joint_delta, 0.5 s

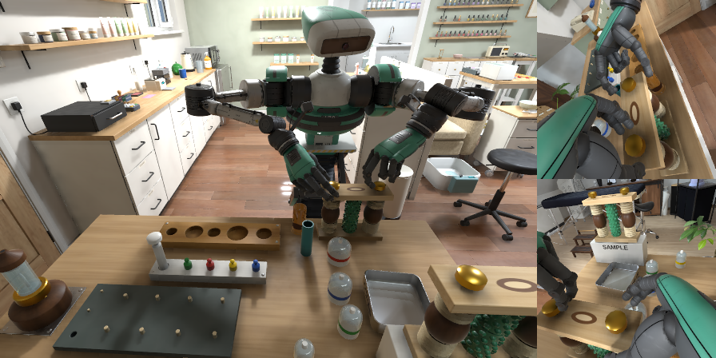R joints 105 61 -98 117 72 -33 83, 533 -64 165, 1 70 -71, 100 -1 1, 72, tips 15 3 124, 24 90 126, 7 90 125, -10 40 65, -21 39 58. L joints 99 41 -78 90 106 -69 -26, 533 66 182, 1 1 -100, -27 96 0, 45, tips 15 -16 124, 24 -77 126, 6 -77 126, -10 -41 65, -22 -39 59. Torso joints 236. Base. Camera 1111 -194 530, -86 -4 -51, -3 100 -2

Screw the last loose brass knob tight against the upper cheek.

R555606558524691421341501t501500500i500500500m500500500r500500501l500500500 L553577541521562412484499t500499500i500501500m500499500r500501501l500500500 B500500500
